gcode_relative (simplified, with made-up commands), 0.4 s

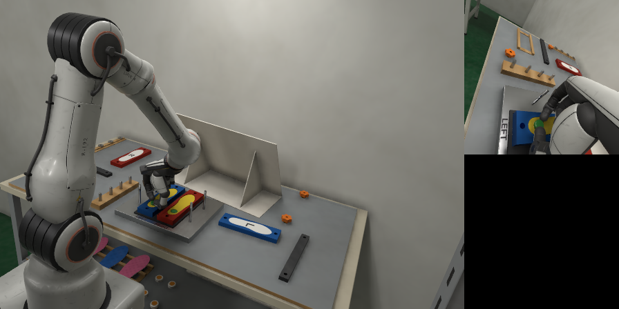R 494 92 51, 3 1 -100, 50 87 2, 5, tips 25 47 154, 26 83 156, 9 64 90, -14 61 81, -31 59 73. Base. Camera -344 -496 683, 85 34 -39, 42 -90 11

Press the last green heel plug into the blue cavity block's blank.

G91 G1 X0.3 Y0.0 Z4.6 A0.0 B0.0 C0.0 S0.0
M100 (thumb) -0.1 1.5 -0.3
M100 (index) 0.4 -1.2 -0.5
M100 (middle) 0.0 0.0 -1.8
M100 (ring) 0.1 -0.2 -0.9
M100 (little) -0.6 1.1 -1.1
